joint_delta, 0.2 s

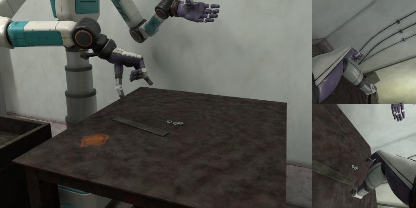R joints -10 52 -1 114 68 -45 -56, 441 -300 132, 40 -9 -91, 47 87 12, 64, tips 16 -10 122, 16 103 119, 7 36 87, -9 31 78, -18 32 70. L joints 21 29 -33 122 -5 -37 142, 556 31 375, 50 -86 12, -85 -47 22, 93, tips 15 10 122, 21 -103 119, 4 -105 123, -13 -106 119, -28 -102 98. Torso joints 392. Camera 844 -1114 383, -36 87 -32, 92 38 0

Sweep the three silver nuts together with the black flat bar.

R450480539540445548510499t499500500i500500500m500500500r500500499l500500500 L501500500500500498500500
